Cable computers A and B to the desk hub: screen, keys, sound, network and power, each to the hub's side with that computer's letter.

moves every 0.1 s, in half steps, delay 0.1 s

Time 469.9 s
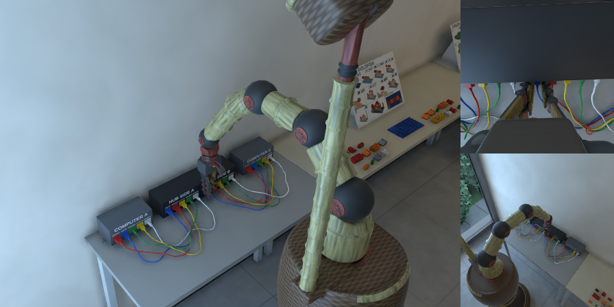C537 R486846634501600499576500565015e528697581

hold
hold
R504496498
hold
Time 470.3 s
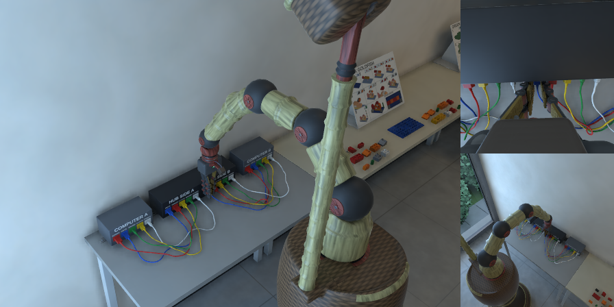C537 R486846634501600499577500564015e529696580

R505498496
hold
hold
R498494505
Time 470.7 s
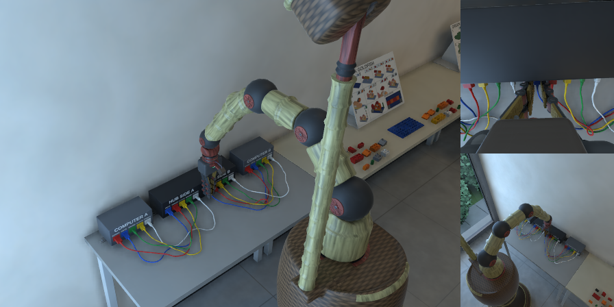C537 R486846634500600500577500564015e529696580

R490494513
R484492522497500499500
R479490527499500498500
R479492527506500504500
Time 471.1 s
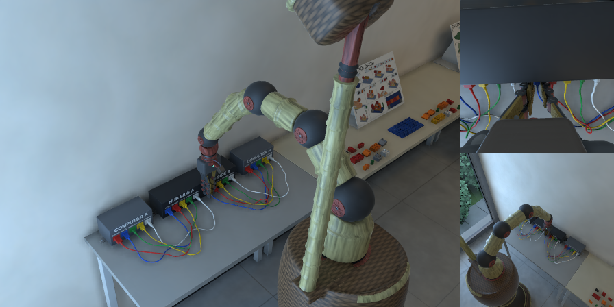C537 R486846634503600496577500564015e528698581

R480496524516500512500
R484494522512500512500
R485492520505502507500
R492492512503502501500
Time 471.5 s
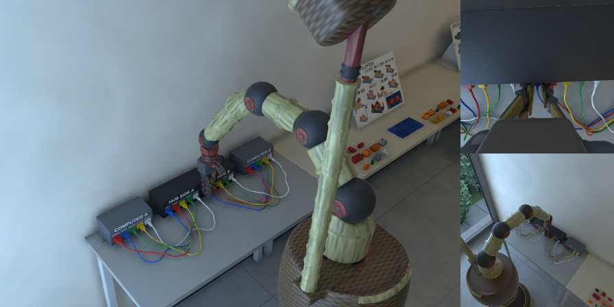C537 R486846635501600498576500565015e528699581

R501496502
R504498498
hold
hold
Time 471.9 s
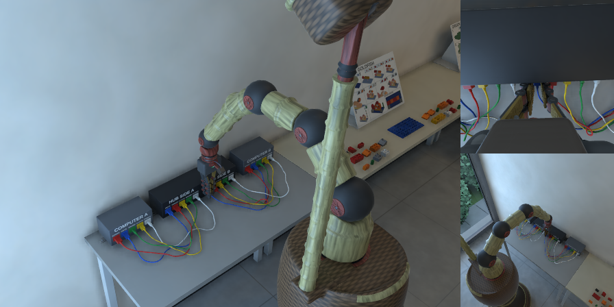C537 R486846635501600500576500564015e528697580

R504496498
R505496496501500502500
hold
hold
